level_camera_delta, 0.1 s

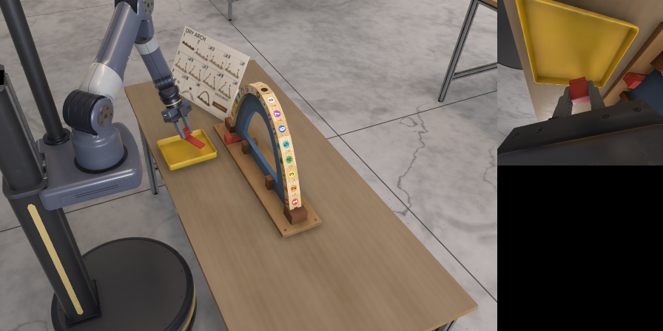R -237 1065 1376, 31 92 -24, 59 1 81, 29. Base. Camera 1170, 0 67 74, 100 -1 0

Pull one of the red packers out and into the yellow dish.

R463519520494512492471 B500500500
